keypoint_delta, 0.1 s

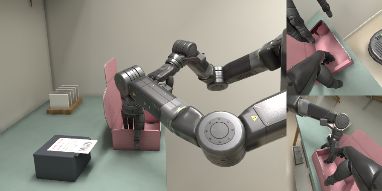R 51 268 851, -15 97 -17, -78 -22 -59, 92, tips 15 -7 125, 21 100 125, 4 100 125, -12 101 122, -27 97 106. L -18 372 757, -2 97 -24, -6 -24 -97, 77, tips 15 -1 125, 21 -92 125, 4 -95 124, -12 -92 122, -27 -91 109. Base. Camera 1200, 0 28 96, 100 1 0

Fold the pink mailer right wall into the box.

R490500536488501499512491475t500500500i500500500m500500500r500500500l499502499 L500503503501500495502501508t500500500i500494499m500495500r500500500l499496499 B500500500
